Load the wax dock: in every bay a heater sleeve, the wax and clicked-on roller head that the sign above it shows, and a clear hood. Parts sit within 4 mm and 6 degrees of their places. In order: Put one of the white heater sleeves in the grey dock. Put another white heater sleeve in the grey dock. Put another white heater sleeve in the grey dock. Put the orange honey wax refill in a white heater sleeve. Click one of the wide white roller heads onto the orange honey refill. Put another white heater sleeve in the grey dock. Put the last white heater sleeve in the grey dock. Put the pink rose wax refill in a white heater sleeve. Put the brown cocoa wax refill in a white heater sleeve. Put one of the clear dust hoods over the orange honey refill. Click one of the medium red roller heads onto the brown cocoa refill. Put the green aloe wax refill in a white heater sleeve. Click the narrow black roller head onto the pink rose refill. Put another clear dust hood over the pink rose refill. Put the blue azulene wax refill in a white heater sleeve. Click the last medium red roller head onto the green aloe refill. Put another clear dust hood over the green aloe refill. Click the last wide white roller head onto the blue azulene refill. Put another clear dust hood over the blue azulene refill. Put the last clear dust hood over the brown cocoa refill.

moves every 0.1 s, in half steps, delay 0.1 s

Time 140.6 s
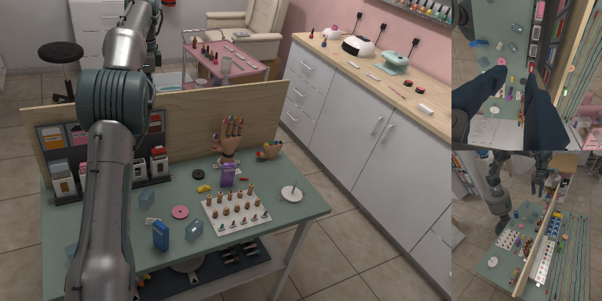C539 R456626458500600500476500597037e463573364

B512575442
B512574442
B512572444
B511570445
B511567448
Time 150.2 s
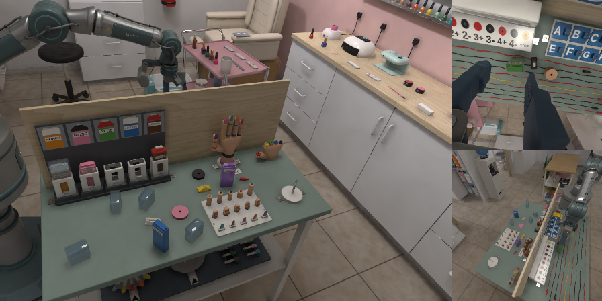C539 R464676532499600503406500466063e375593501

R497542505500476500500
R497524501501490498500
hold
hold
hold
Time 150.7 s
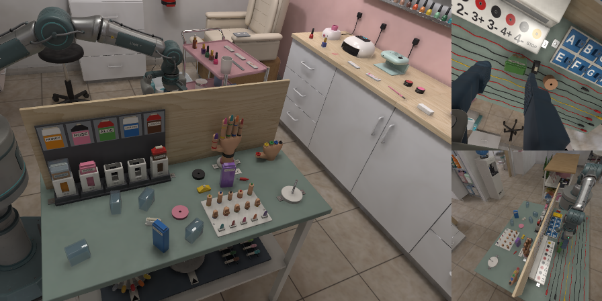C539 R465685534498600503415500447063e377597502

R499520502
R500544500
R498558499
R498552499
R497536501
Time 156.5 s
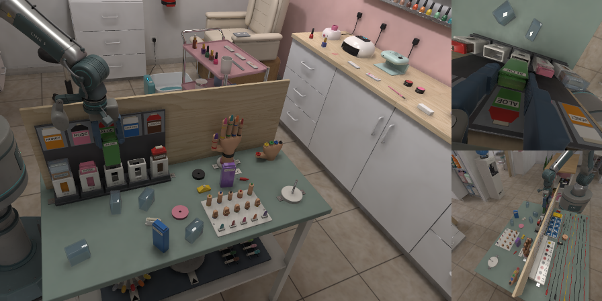C539 R421669451498600504409500459049e341556464

hold
R499504497498500499500
R499512497
R499518497
R498522499500502500500
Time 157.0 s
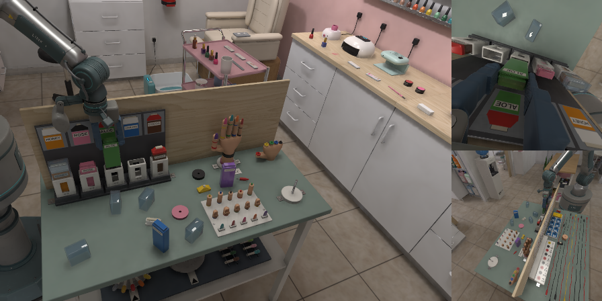C539 R422671450498600503409500459049e342556464

R497536501
R497550501
R497560501
R497560501
R496550500
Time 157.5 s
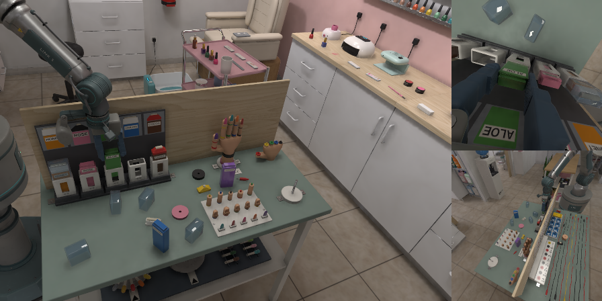C539 R422684450498600503409499460049e348560462

R497534501
R498520499
R497512501
hold
hold
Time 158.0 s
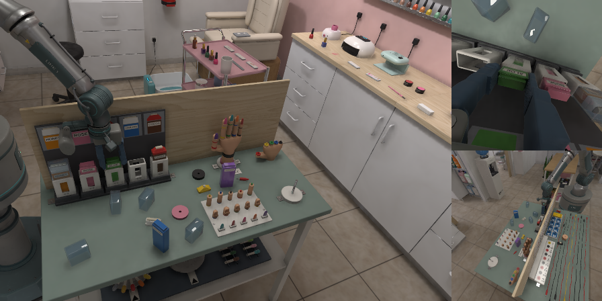C539 R422692450498600503409500460049e353563462

hold
R498498499500500500510
R498498499500500500507
hold
hold
R496482500
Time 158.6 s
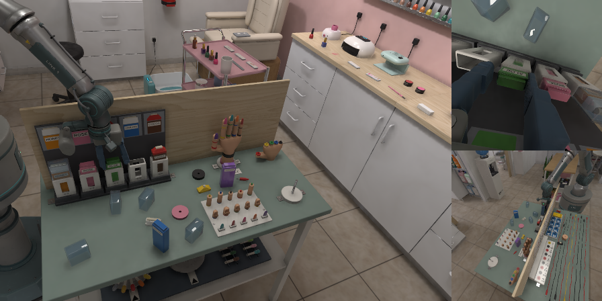C539 R422692450498600503409499459056e353564461

R496456500
R497426501
R505404502
R515392505500502500500
R525392509500506500500
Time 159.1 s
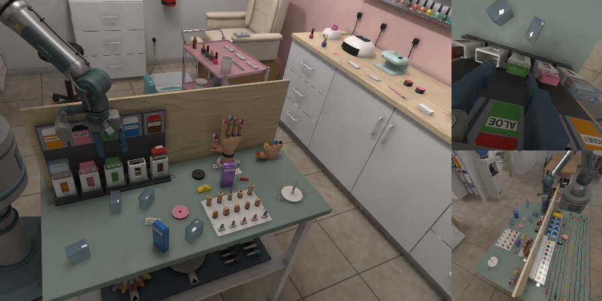C539 R423676450499600503408500460056e346559463

R529392513500508500500
R532394516499508502500
R530394523499506502500
R529396530500508500500
R524400543500508500500
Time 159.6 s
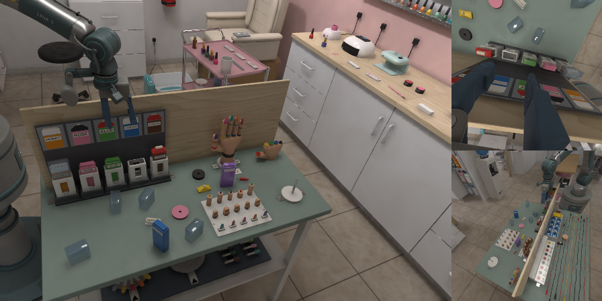C539 R431648454498600502406499465056e342556466

R521408554499510502500
R517424573499510502500
R511448592499512502500
R505476604499514502500
R502502606498518501500
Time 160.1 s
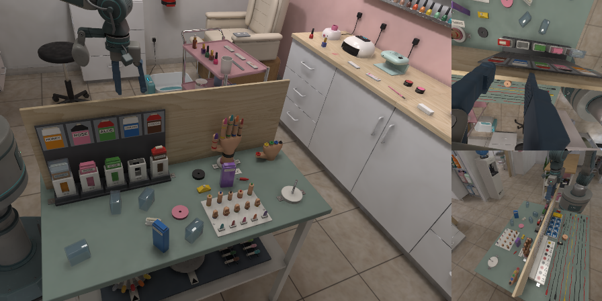C539 R436629473497600501403498475056e342556472

R502528603500522502500
R503548597500526500500
R506562586500530500500
R510572576500536502500
R513580567500538502500
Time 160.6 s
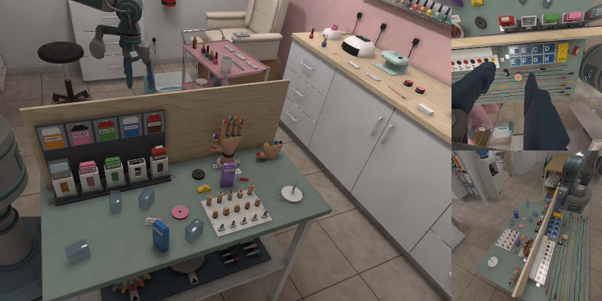C539 R438640498496600500400496498056e346559481

R513584558500538500500
R511582555500538500500
R512580553500538500500
R514582552502536500500
R514582552502536499500
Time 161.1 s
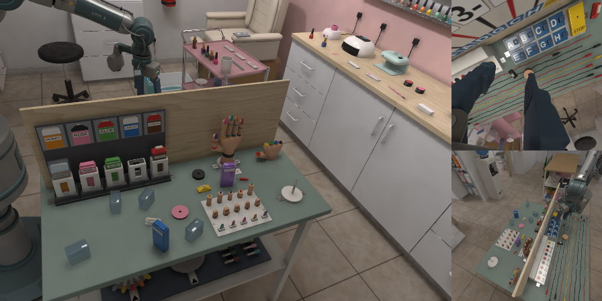C539 R442662513495600501406495533056e356567489

R514582553500538500500
R513580553500538500500
R515582551502538499500
R515582550502538499500
R513584548502536499500
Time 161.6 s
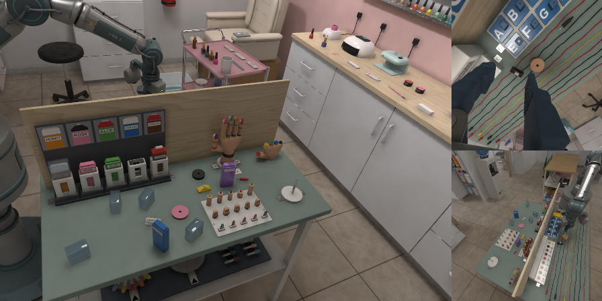C539 R446685526495600503422494563056e366579497

R512588548502534499500
R510580535500526497500
R505562521500516497500
R500536510501508498500
R498514503
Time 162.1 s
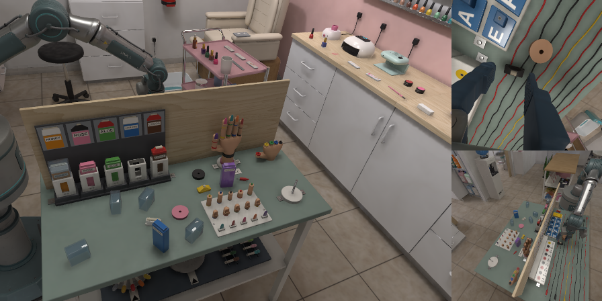C539 R450705535496600504439494579056e374592504

hold
hold
hold
R500520500
R503542502500502500500
R502552501
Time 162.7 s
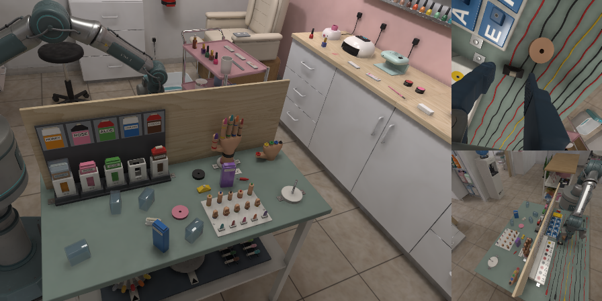C539 R450707536497600505439494579056e375594504

R500544500
R498532499
R498522499
R497514500
R497510500498500499483
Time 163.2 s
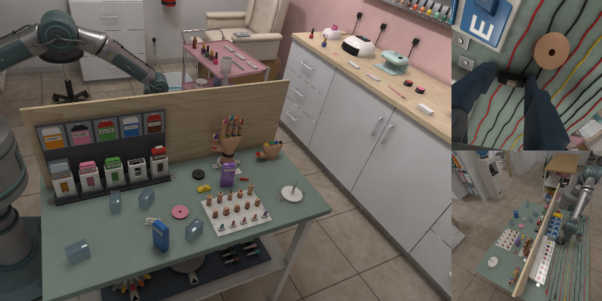C539 R450719536496600505440494580056e378601505

R498504499
R500502497
hold
hold
R498502499500500500500
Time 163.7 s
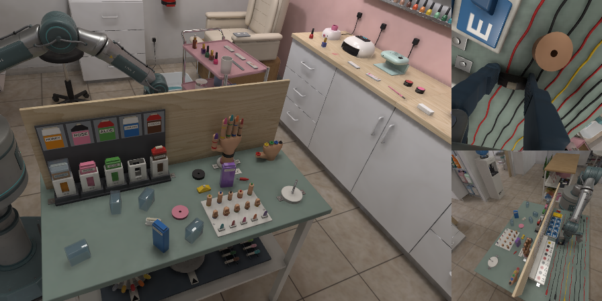C539 R450720536497600504440494580049e379602505

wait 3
R498472496500498500500
R496440492500496500500
R490406483500488500500
R481394473500480500500
R476390463500472500500
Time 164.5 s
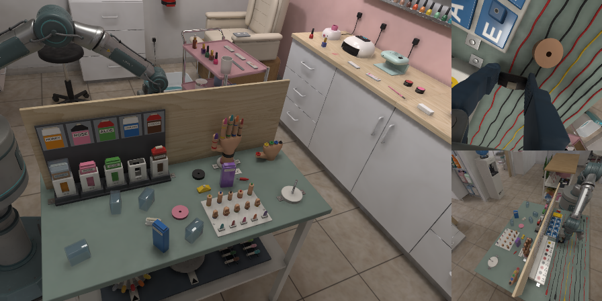C539 R450710534497600505437494577049e376595503

R473394455499470501500
R472400449499468501500
R472402448499466501500
R469402445498464501500
R469402441500466503500
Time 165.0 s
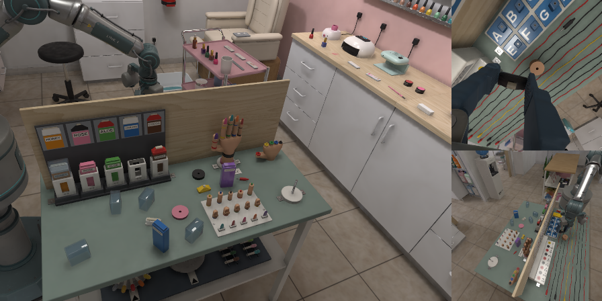C539 R444683522496600504418495557049e364576495

R467404441499466503500
R467404441500464500500
R466404443500464500500
R468404441498466501500
R468406441498466501500
